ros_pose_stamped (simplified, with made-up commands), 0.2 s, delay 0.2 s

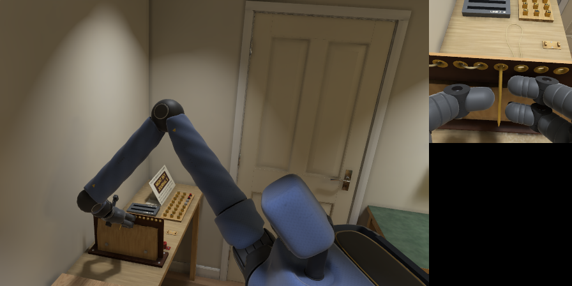R 484 -856 199, -29 -64 -71, -91 42 -1, 12, tips 0 -18 158, 15 16 160, -15 16 160. Base. Camera 442 475 1073, -26 -91 -33, -97 25 7
pose: {position: {x: 0.4835, y: -0.8563, z: 0.1991}, orientation: {x: 0.497, y: -0.779, z: 0.209, w: 0.320}}
gripper: {position: 0.0116}
thumb: {thumb_x: 0.0000, thumb_y: -0.0178, thumb_z: 0.1580}
index: {index_x: 0.0152, index_y: 0.0165, index_z: 0.1598}
middle: {middle_x: -0.0152, middle_y: 0.0161, middle_z: 0.1595}
base: {forward: 0.0000, left: 0.0000, turn_left: 0.000}

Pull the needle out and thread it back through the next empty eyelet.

pose: {position: {x: 0.4823, y: -0.8589, z: 0.2054}, orientation: {x: 0.499, y: -0.781, z: 0.204, w: 0.314}}
thumb: {thumb_x: 0.0000, thumb_y: -0.0181, thumb_z: 0.1581}
index: {index_x: 0.0152, index_y: 0.0163, index_z: 0.1598}
middle: {middle_x: -0.0152, middle_y: 0.0158, middle_z: 0.1592}
